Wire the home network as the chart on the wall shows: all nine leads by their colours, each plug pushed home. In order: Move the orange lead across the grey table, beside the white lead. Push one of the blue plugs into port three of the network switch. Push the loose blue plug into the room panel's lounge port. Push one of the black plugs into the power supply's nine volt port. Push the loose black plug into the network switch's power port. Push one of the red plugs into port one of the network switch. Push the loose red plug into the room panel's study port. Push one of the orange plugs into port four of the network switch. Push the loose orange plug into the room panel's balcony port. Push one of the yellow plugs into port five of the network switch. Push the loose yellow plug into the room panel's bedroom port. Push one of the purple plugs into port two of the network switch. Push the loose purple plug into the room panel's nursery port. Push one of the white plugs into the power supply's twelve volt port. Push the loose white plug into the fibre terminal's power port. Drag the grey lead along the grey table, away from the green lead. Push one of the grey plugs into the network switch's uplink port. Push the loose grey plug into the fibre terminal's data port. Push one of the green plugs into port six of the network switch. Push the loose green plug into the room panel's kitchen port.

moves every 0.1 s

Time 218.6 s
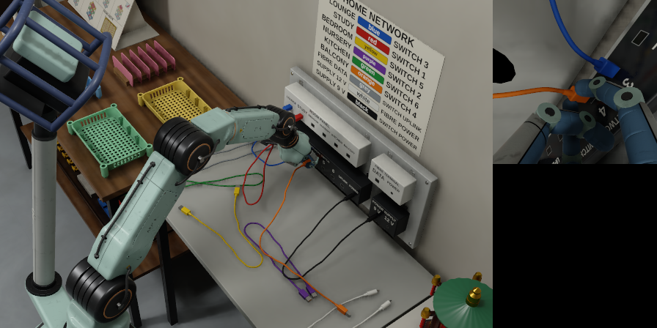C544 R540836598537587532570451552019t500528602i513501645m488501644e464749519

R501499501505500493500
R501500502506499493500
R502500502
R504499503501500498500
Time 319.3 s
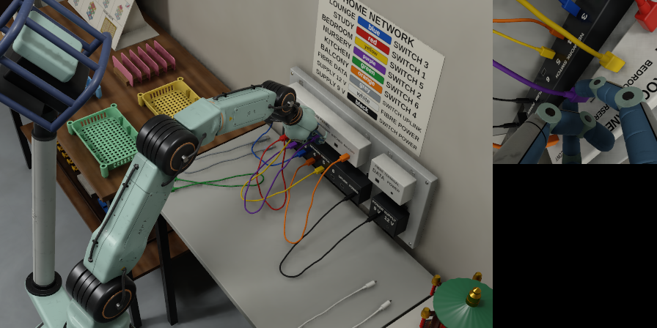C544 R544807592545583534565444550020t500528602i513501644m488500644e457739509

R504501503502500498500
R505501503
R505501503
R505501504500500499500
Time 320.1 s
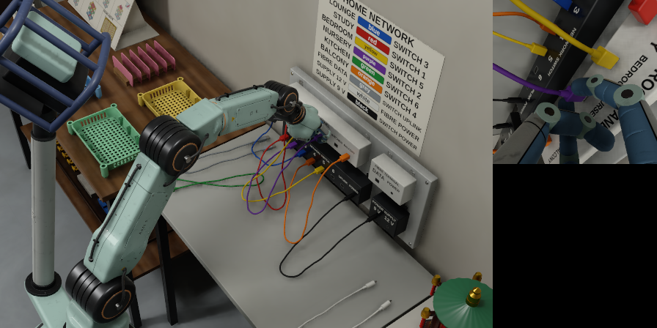C544 R547807593547581535564441549020t500528602i513497642m489495641e459741511

R508502505
R508503506
R508502506
R508502506
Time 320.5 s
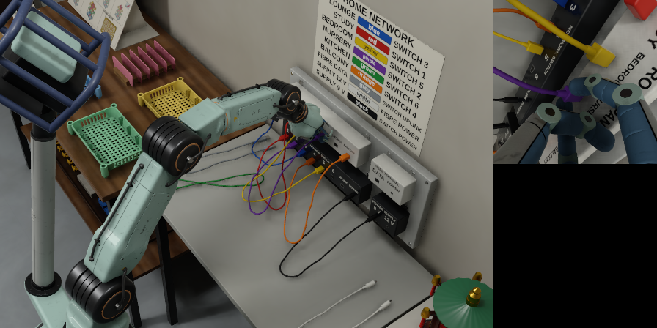C544 R548807594547581535564441549022t500528602i513494641m489493640e460742512

R509503506
R502502501500500500500
R500502501
hold
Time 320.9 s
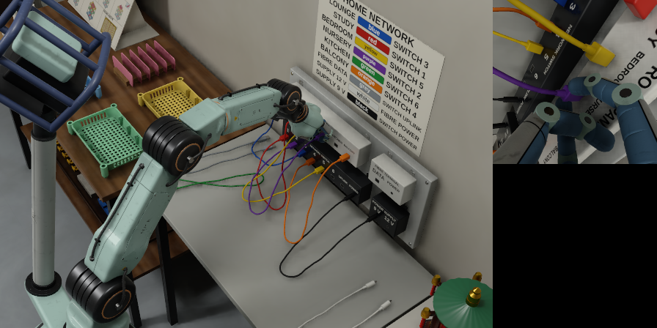C544 R548806594547581535564441549022t500528602i513494641m489493640e460742512

hold
hold
hold
R500503500
R497503498
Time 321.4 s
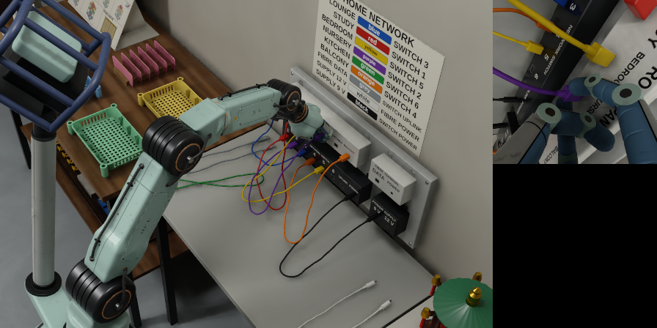C544 R548807594547581535564441549021t500528602i513495641m489494641e460742512

R495503497
R494503497
R496502498
hold
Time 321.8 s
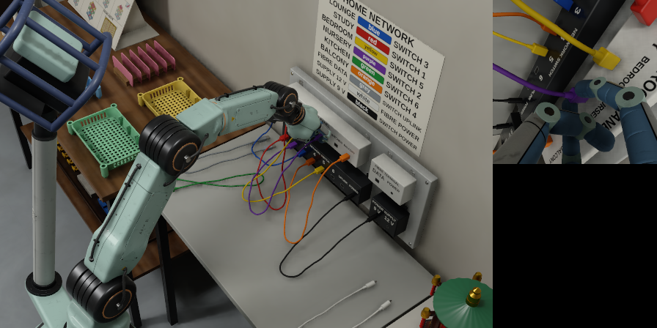C544 R547807593547581535564441549020t500528602i513502643m488500643e458740510

hold
Ri510506498m490506498
hold
Ri511506498m489506498
Ri510506501m488507500
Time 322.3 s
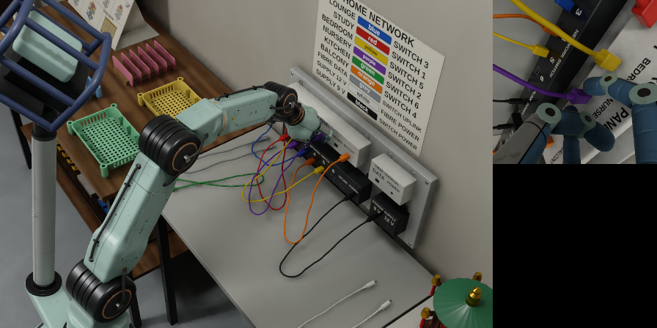C544 R546807593547581535564441549033t500528602i522507641m479506641e458740510

Ri502503503m497505503
Ri497502504m502503504
Ri494501504m506501504
hold
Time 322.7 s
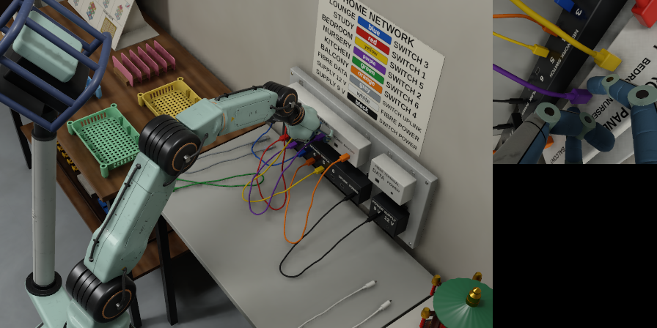C544 R546807593547581535564441549035t500528602i521511646m479510646e458740510

Rm504500501
Rm502500501
Ri499500500
hold
R499499499
R496492495
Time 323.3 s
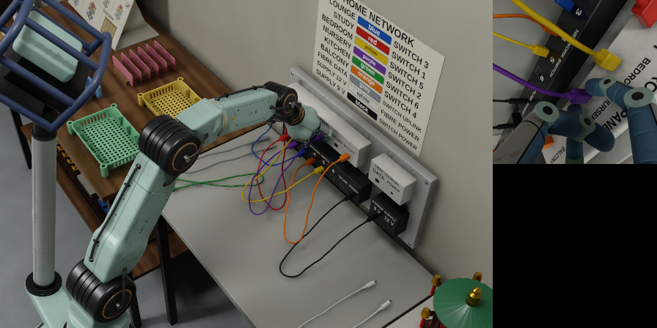C544 R546807593547581535564441549032t500529602i519511646m481510647e458740510

R494483489
R495479476499500501500
R499479464498501503500
R506485453496501507500
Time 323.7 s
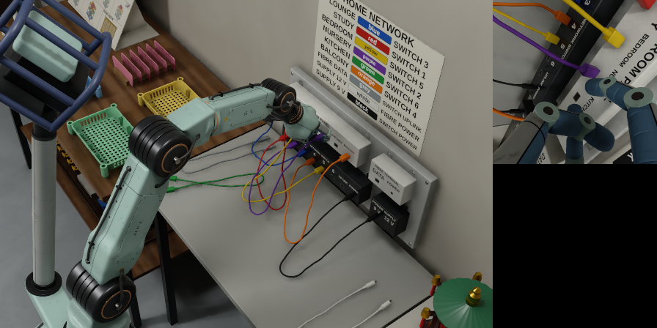C544 R544799583546582534565443550032t500528602i519511646m481510647e453735503

R512492447493502509500
R515495445492502511500
R518496444491502512500
R526502447491503512500
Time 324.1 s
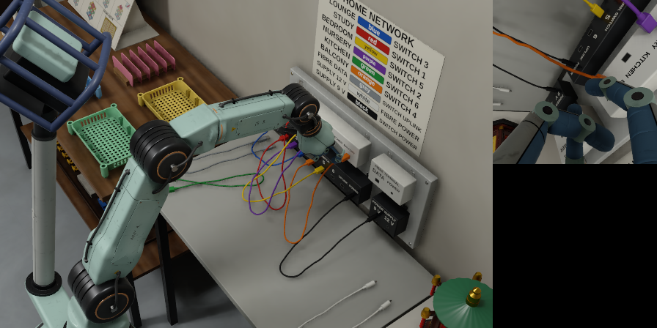C544 R548797562535590525573457553032t500528602i518511646m481510647e456734498

R533509453491503512500
R535519457491502513500
R531528460491502512500
R527535462492502510500
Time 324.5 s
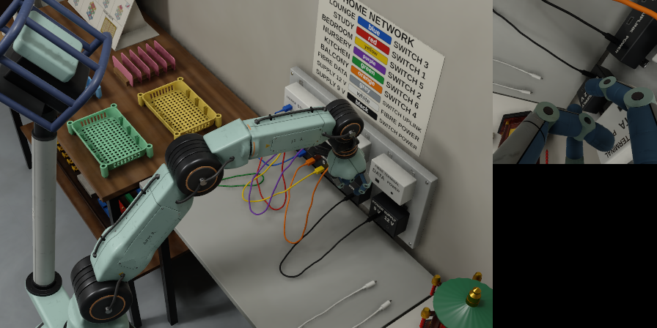C544 R563804539515598511582481555032t500528602i518511646m481510647e473746499

R525539464493502509500
R525542464494502509500
R523542466494502509500
R523542466494502509500
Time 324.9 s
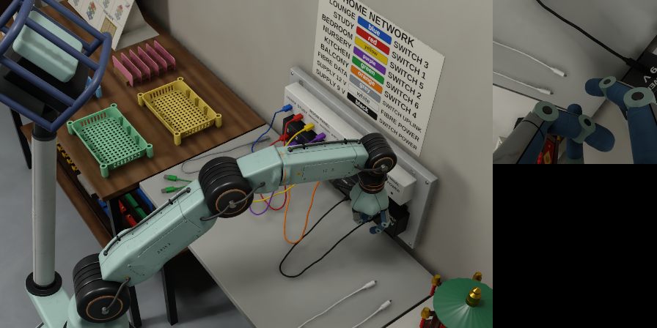C544 R573822523501600502585498553032t500528602i518511646m481510647e489762498

R523542468495502507500
R518540473496501505500
R513536480498501503500
R507528489499500501500
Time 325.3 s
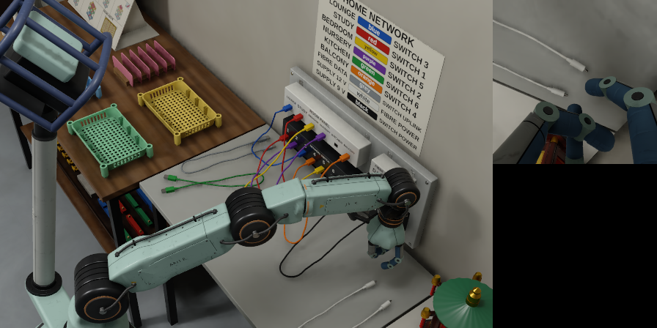C544 R581839511492600496585508552032t500528602i518511646m481510647e501780495

R503520495
R501510499
R501503500
hold
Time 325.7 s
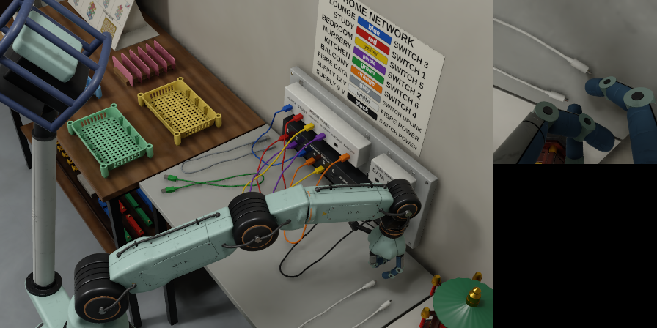C544 R582844510492600496585509552032t500528602i518511646m481510647e502782494

hold
R496506499500501500500
R492514498
R488519498
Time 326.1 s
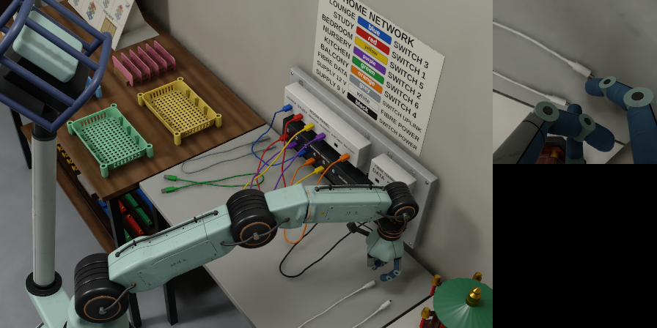C544 R580847510492600496586509551032t500528602i518511646m481510647e501779494

R486522498500501500500
R487524498
R490523498
R495519499
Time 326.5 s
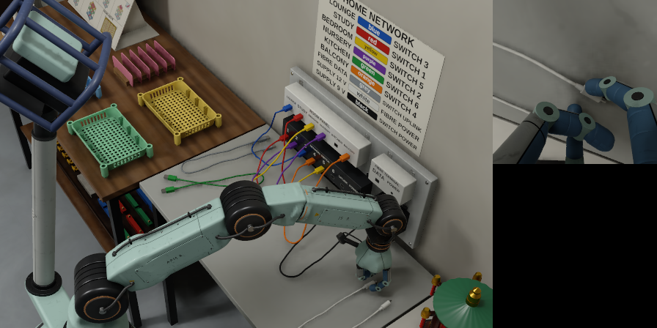C544 R575858509492600496586509550031t500528602i518511646m481510647e498773495

R499513500
R500507500
hold
Ri499500501m501501501
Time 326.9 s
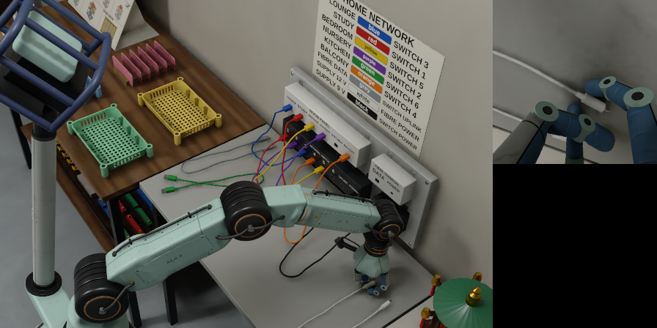C544 R575860509493600496586508550031t500528602i518510646m482510646e498774495

Rm501502501
Ri491495501m509496501
Ri479488488m522488487
Rm520488487
R500502500i485491488m515491488
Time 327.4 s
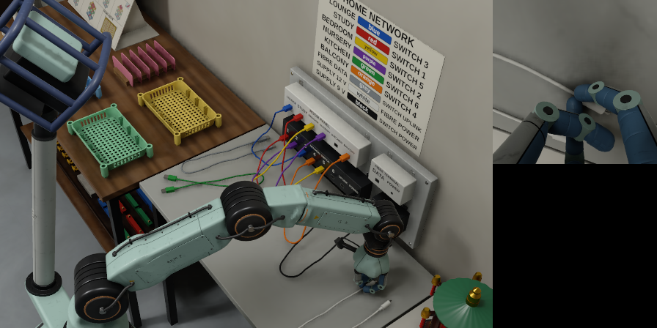C544 R575861509492600496586509550013t500528602i507502642m493502642e498774495

Ri490499494m510499494
hold
Ri491502496
hold
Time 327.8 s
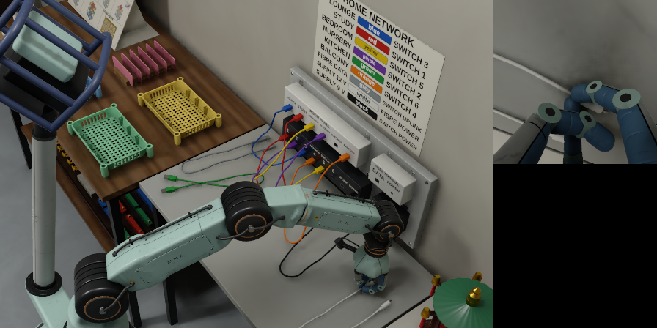C544 R575861509492600496586509550013t500528602i507500641m493501641e498774495

hold
hold
Ri481492485m518492485
Ri480492484m519492484
hold
